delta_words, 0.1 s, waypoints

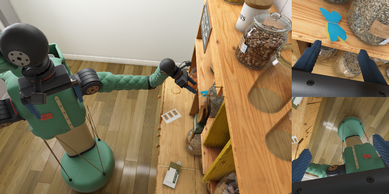R -249 458 339, 0 100 0, -87 0 -49, 110. L 280 851 764, 78 59 -20, -15 -13 -98, 66. Camera 2125, 0 78 63, 100 0 0

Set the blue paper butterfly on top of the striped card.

R near 1 tipaway 0 L right 13 up 3 away 14 tipaway 4 tipright 1
